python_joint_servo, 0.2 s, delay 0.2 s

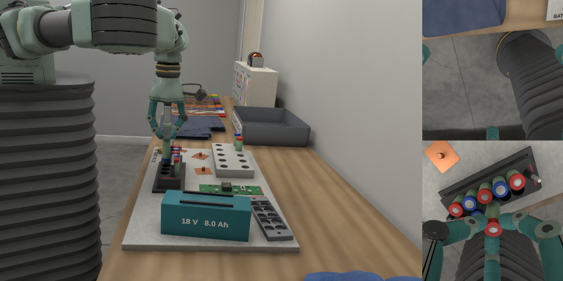R joints 106 71 -107 134 -120 103 20, 342 -324 134, 0 0 -100, -98 -18 0, 15, tips 0 -15 145, 14 8 145, -14 7 146. L joints 115 28 -87 101 -108 124 -57, 441 103 330, 0 0 -100, 0 -100 0, 142, tips 0 82 147, 71 -41 147, -71 -41 147. Torso joints 390. Base. Camera 60 -1074 379, 46 83 -30, 88 -47 6
right.servo_j([1.851, 1.244, -1.872, 2.340, -2.090, 1.792, 0.342])
right.gripper.move(0.015)
right.move_thumb(0.000, -0.015, 0.145)
right.move_index(0.014, 0.008, 0.145)
right.move_middle(-0.014, 0.007, 0.146)
left.servo_j([2.010, 0.489, -1.516, 1.767, -1.891, 2.166, -0.999])
left.gripper.move(0.142)
left.move_thumb(0.000, 0.082, 0.147)
left.move_index(0.071, -0.041, 0.147)
left.move_middle(-0.071, -0.041, 0.147)
torso.move(0.390)
base.move(0.000, 0.000, 0.000)

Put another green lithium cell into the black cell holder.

right.servo_j([1.824, 1.246, -1.878, 2.343, -2.110, 1.767, 0.357])
right.gripper.move(0.000)
right.move_thumb(0.000, -0.002, 0.138)
right.move_index(-0.005, -0.003, 0.134)
right.move_middle(0.006, -0.004, 0.133)
left.servo_j([2.009, 0.489, -1.515, 1.769, -1.891, 2.166, -0.997])
